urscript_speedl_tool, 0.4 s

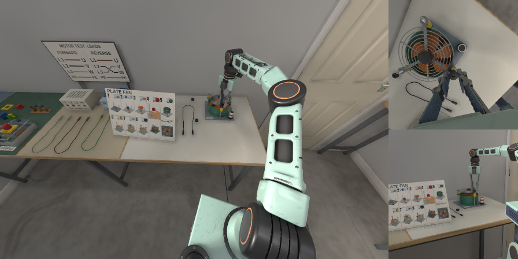R 188 553 655, -1 100 -1, 72 0 -70, 25. Base. Camera 710, 0 79 62, 100 0 0

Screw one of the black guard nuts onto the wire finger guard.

speedl(in_tool([0.000, 0.000, 0.002, 0.01, 0.00, 2.14]), a=5)
rq_move(227)
set_base([0.000, 0.000, 0.000])
